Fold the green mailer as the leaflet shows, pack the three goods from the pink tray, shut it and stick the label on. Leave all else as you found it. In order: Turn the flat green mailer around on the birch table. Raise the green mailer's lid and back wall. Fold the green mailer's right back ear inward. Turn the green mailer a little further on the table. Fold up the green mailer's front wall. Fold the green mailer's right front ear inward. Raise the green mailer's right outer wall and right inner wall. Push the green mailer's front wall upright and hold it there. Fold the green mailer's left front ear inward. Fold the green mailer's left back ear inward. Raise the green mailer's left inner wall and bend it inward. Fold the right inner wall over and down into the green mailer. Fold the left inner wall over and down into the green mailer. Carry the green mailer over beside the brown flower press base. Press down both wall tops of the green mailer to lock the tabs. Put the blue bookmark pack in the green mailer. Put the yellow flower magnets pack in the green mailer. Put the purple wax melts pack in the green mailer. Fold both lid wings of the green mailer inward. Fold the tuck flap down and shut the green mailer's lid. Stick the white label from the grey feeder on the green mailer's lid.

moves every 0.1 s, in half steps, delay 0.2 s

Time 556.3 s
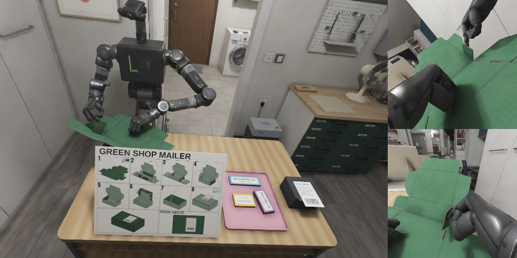C537 R396656453547577457459475412000t521544580i517548625m506544574r490540566l478539559e350678543 L432672454460582458557558558000t521456581i517451625m506456574r490460567l478462559e535642524

R490466507i499500500
R487468509
R492478506i499500500
Ri500499500
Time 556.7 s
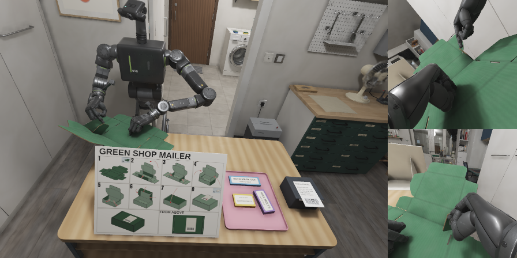C537 R397651453544579457461474412000t521544580i517546624m506544574r490540566l478539559e350676538 L432672454460582458557558558000t521456581i517452625m506456574r490460567l478462559e535642524

Ri500499500
Ri500501501
Li502513495
hold
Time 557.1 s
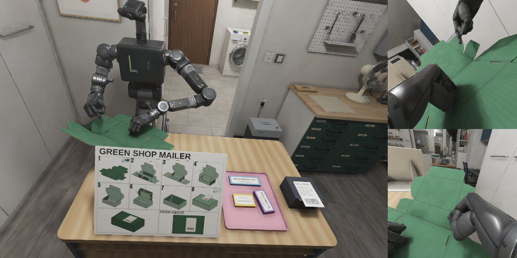C537 R397649453544579457461474412000t521544580i517546624m506544574r490540566l478539559e350676537 L432672454460582458557558558000t521456581i517452624m506456574r490460567l478462559e535642524

hold
R500500497 L499522508i498512494
Li497511495
Li498512494
